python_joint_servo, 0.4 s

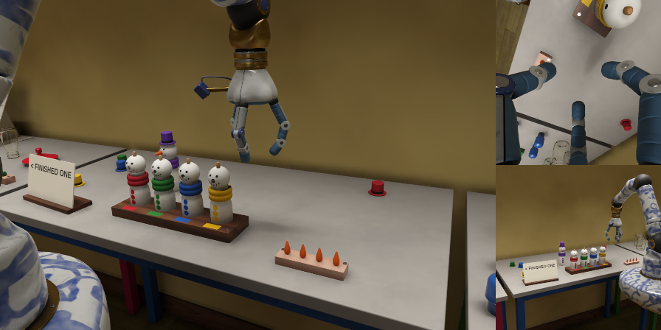R joints 28 26 -9 95 4 60 -16, 450 -270 191, -1 0 -100, 93 -37 0, 58, tips 0 -36 147, 32 19 147, -31 18 147. Torso joints 473. Base. Camera -253 -327 392, 94 9 -31, 9 -100 -4
arm.servo_j([0.482, 0.448, -0.160, 1.656, 0.073, 1.045, -0.287])
arm.gripper.move(0.058)
arm.move_thumb(0.000, -0.036, 0.147)
arm.move_index(0.032, 0.019, 0.147)
arm.move_middle(-0.031, 0.018, 0.147)
torso.move(0.473)
base.move(0.000, 0.000, 0.000)

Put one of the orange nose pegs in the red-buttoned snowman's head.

arm.servo_j([0.482, 0.449, -0.160, 1.655, 0.072, 1.045, -0.287])
arm.move_thumb(0.000, -0.036, 0.146)
arm.move_middle(-0.032, 0.018, 0.147)
base.move(-0.066, -0.043, -0.007)
